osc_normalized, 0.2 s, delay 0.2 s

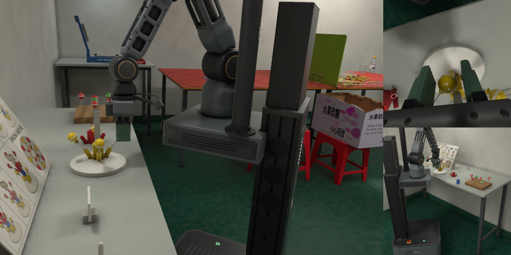R 242 313 90, -3 7 -100, -58 81 8, 41. Base. Camera -281 1031 394, 38 -88 -30, -91 -41 5

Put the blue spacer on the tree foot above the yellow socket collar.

[0.065, -0.067, 0.158, -0.022, 0.023, -0.149, 0.04, 0.000, 0.000, 0.000]
